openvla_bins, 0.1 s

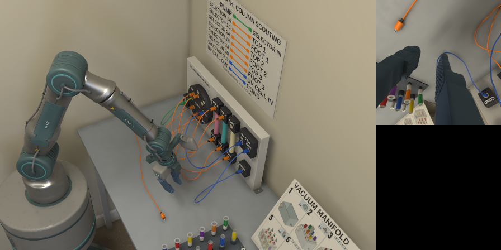R -44 214 1685, 22 65 73, 59 -69 43, 30. Base. Camera 1451, 0 -73 -69

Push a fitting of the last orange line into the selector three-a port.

121 137 131 134 138 136 84 128 128 128
